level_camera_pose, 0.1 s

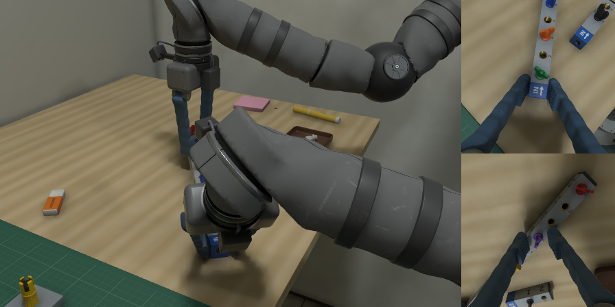R -61 361 742, 0 100 0, 51 0 86, 29. L -12 387 487, -11 81 58, 98 0 19, 24. Camera 1207, 1 46 89, 100 -1 0
R485590436500600500551500586029 L497597372489581558598500519024

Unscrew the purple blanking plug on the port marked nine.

R485590436500600500559500581029 L497597372489581558598500519000
